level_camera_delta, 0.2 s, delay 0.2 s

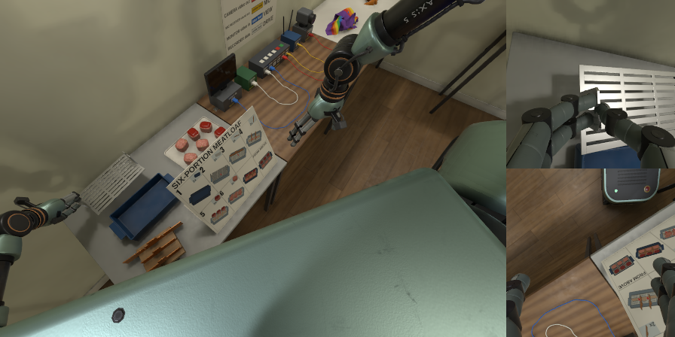R 187 486 375, 0 100 0, -94 0 -35, 126, tips 0 -75 146, 12 74 147, -12 74 147. L -627 676 214, -17 83 54, 60 -35 72, 0, tips 0 12 145, 12 -2 145, -12 -3 145. Base. Camera 818, 0 89 46, 100 0 0

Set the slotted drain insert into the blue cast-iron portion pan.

R500500499500500500500 L565477457502508512500t500474485i500516491m500519490 B500500500
